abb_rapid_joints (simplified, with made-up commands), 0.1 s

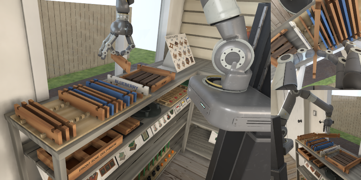R joints 26 23 -27 101 -4 68 -95, 433 -388 221, 4 1 -100, 95 30 4, 5, tips 0 -16 158, 30 94 176, 0 13 160, -30 96 176. Torso joints 790. Base. Camera 434 618 448, -9 -92 -39, -100 7 6
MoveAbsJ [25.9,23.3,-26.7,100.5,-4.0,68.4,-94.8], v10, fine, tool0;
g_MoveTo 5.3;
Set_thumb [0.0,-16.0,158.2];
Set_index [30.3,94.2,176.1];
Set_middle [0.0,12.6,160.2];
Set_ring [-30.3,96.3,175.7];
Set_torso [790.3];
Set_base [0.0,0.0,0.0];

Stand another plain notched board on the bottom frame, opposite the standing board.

MoveAbsJ [23.7,22.3,-30.4,99.6,-4.5,70.8,-82.3], v150, fine, tool0;
g_MoveTo 0.0;
Set_thumb [0.0,-10.6,155.3];
Set_index [30.3,94.0,176.0];
Set_middle [0.0,3.3,154.8];
Set_ring [-30.3,94.5,176.3];
